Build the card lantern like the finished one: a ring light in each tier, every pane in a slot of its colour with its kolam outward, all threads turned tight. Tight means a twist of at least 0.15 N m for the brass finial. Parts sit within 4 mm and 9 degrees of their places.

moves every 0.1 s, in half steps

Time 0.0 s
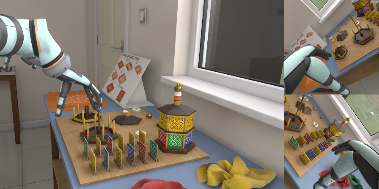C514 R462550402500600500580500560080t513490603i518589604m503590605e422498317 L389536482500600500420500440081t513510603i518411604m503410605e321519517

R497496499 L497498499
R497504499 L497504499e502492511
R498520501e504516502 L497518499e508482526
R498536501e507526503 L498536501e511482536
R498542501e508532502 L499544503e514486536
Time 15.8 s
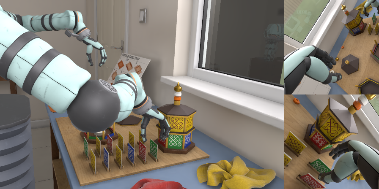C514 R512583439500600500591500541049t513508604i517570606m503570605e480532355 L452536520500600500400500500023t513479605i518443606m504443605e358498542

hold
hold
R500502500t500503500i500498500m500497500
R500506500t500506500i500496500m500495500
R499506498i500496500m500495500
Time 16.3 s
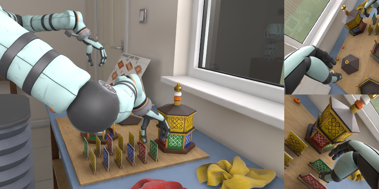C514 R513585439500600500591500541043t513512604i517568606m503567605e480533355 L452536521500600500400500500023t513479605i518443606m504443605e358498542

R501506497t500505500i500495500m500495500
R501506497500498500500t500504500i500495500m500495500
R499506498t500504500i500494500m500495500
R499506498t500503500i500494500m500495500
R499506498t500504500i500494500m500495500
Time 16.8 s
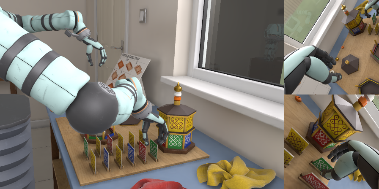C514 R513587439500600500591500542029t513517604i517559606m503559605e479533356 L452536521500600500400500500023t513479605i518443606m504443605e358498542

R499504498i500494500m500495500
R499504498t500504500i500494500m500495500
R499506498t500504500i500494500m500495500
R499506498t500504500i500493500m500495500
R499504498t500504500i500493500m500495500
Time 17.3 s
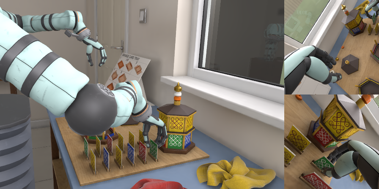C514 R513589439500600500591500542015t513523604i517550606m503552605e478534356 L452536521500600500400500500023t513479605i518443606m504443605e358498542

R499504498t500504500i500493499m500495500
Rt500504500i500493499m500495500
Rt500505500m500495500
Rt499505500m500495500
Rt499505500m500495500
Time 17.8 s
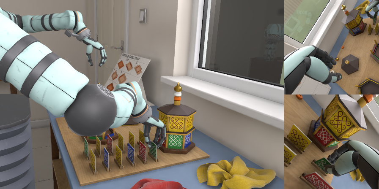C514 R513590439500600500591500542002t513529605i517543605m503544606e478535356 L452536521500600500400500500023t513479605i518443606m504443605e358498542

Rt500505500
Rt500501500m500499500
Rt501505498i500497499m500499499
R498496497t501509497i500494498m500497498
R498482497t501511496i499493497
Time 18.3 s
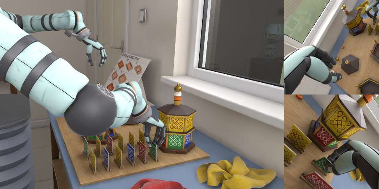C514 R513590439500600500591500542000t513531604i518542605m503542605e478535356 L452536521500600500400500500023t513479605i518443606m504443605e358498542

R497466499500496500500t501509497m500497498
R491452504500486500500t501510497i499493497m501496498
R479442509500474500500
R460428516502462499500e523462487
R440420525502452499500
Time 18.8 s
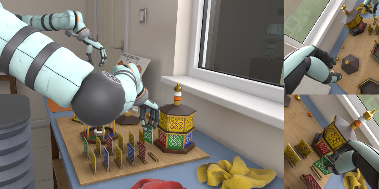C514 R506574442501600500579499562000t513532604i517542605m504542605e482528353 L452536520500600500400500500023t513479605i518443606m504443605e358498542

R421430533500448500500
R405446538500448500500
R394464543501448502500
R390480548501450502500
R391494552501452502500
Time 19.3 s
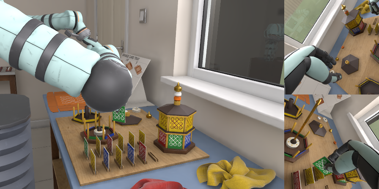C514 R480564455501600501541499591000t513532604i517542605m504542605e485524358 L452536521500600500400500500023t513479605i518443606m504443605e358498542

R394502553501456502500
R411510546500462500500
R429518537501466502500
R457522521501476502500
R479522509501486502500
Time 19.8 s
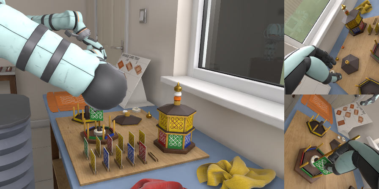C514 R461569465500600501512499599000t513532604i517542605m504542605e482527371 L452536521500600500400500500023t513479605i518443606m504443605e358498542

R493512500
R498502497
hold
hold
R500512500
R500530500
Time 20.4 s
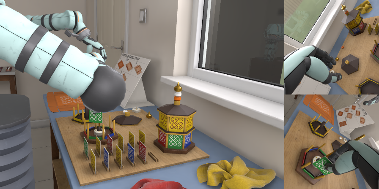C514 R461572466500600501510499599000t513532604i517542605m504542605e481529371 L452536521500600500400500500023t513479605i518443606m504443605e358498542

R501546497499498503500
R501554497
R499546498500500500500
R498532497
R498522497
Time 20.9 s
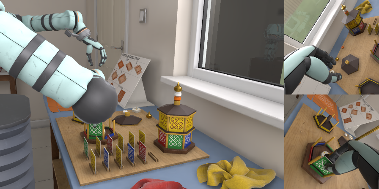C514 R461584466499600501510499600000t513532604i517542605m504542605e477535371 L452536521500600500400500500023t513479605i518443606m504443605e358498542

R501516497
R501508497
hold
hold
R499498498t500505498i500496498m500498499
R499496498t501500500i500499500m500499500
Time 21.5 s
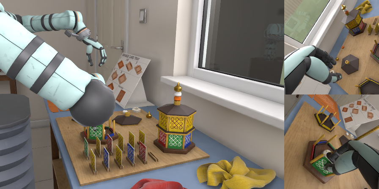C514 R461587466499600501510499600000t513531604i517542605m504542605e476536371 L452536521500600500400500500023t513479605i518443606m504443605e358498542

Rt500499500i500501500m500501500
Rt500499500i500502500m500502500
R501494497t500498500i500503500m500503500
R501490497t500498500i500503500m500503500
R499474498t500492500i500510500m500511500
R499458496500502500500t500492500i500512500m500512500
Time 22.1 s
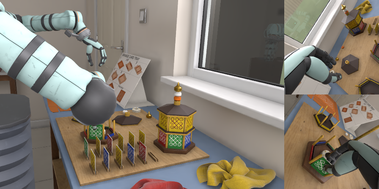C514 R461584466499600501510499600007t513527605i517547605m504547605e477535371 L452536521500600500400500500023t513479605i518443606m504443605e358498542

R511454488501514502500t500495500
R526456478502528506500
R552454459503542508500m499502500
R578454440504552509500
R594466429505558511500
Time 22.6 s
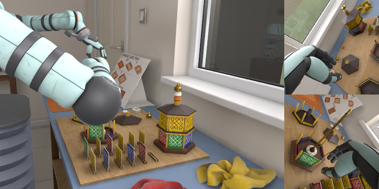C514 R472572457494600504539499592022t513522605i518557605m503557605e480532361 L452536521500600500400500500023t513479605i518443606m504443605e358498542

R602482426505562511500e504488430
R602508426505562508500
R597530429505560508500
R584544438507554507500
R564548448507546503500
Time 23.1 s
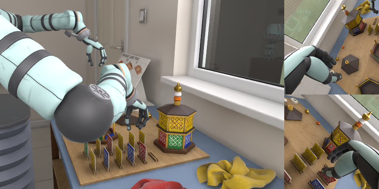C514 R496575440489598514580500561023t513522605i517557605m503557605e477533344 L452536520500600500400500500023t513479605i518443606m504443605e358498542

R537544469504534502500
R515534486503520501500
R504518495502510499500
R499506498
hold
